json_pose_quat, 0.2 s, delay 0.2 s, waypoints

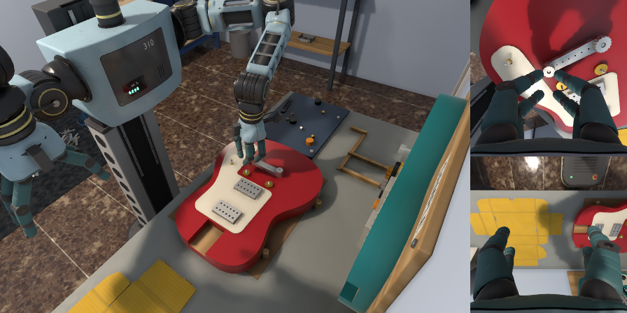R 354 -361 321, 0 0 -100, 0 100 0, 112, tips 19 -66 131, 19 66 131, -19 66 131, -19 -66 131. L 410 64 81, -4 -7 -100, 86 -50 0, 14, tips 19 15 131, 19 -15 131, -19 -15 131, -19 15 131. Base. Camera 776 -415 684, -47 53 -71, 80 60 -7
{"right": {"position": [0.354, -0.361, 0.321], "rotation": [0.001, 0.000, -1.000, -0.001], "gripper": 0.112, "thumb": [0.019, -0.066, 0.131], "index": [0.019, 0.066, 0.131], "middle": [-0.019, 0.066, 0.131], "ring": [-0.019, -0.066, 0.131]}, "left": {"position": [0.410, 0.064, 0.081], "rotation": [0.019, 0.866, 0.498, -0.037], "gripper": 0.014, "thumb": [0.019, 0.015, 0.131], "index": [0.019, -0.015, 0.131], "middle": [-0.019, -0.015, 0.131], "ring": [-0.019, 0.015, 0.131]}, "base": [0.000, 0.000, 0.000]}

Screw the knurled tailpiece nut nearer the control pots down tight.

{"right": {"rotation": [0.000, 0.000, -1.000, 0.000]}, "left": {"position": [0.428, 0.064, 0.081], "rotation": [0.038, 0.493, 0.869, -0.021], "thumb": [0.019, 0.016, 0.131], "index": [0.019, -0.016, 0.131]}, "base": [0.001, 0.000, 0.000]}
